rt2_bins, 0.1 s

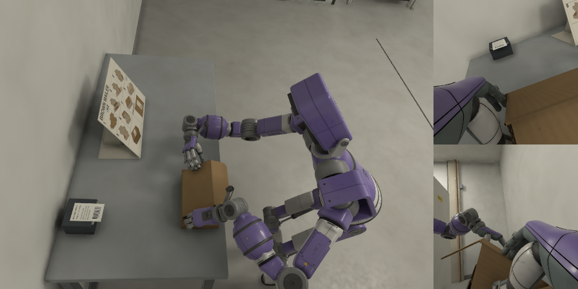R 524 -115 908, -44 76 -47, 48 64 59, 47, tips 15 17 124, 21 78 126, 4 79 125, -13 78 122. L 529 123 875, 0 -25 -97, -99 -10 2, 52, tips 16 -19 123, 22 -86 125, 4 -87 125, -13 -88 122. Base. Camera 626 708 2054, -12 -63 -77, -99 6 11

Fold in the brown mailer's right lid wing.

0 136 127 143 126 128 122 113 128 125 128 127 131 128 128 131 128 128 129 128 128 128 128 128 128 128 86 128 128 128 128 128 128 128 128 128 128 128 128 128 128 128
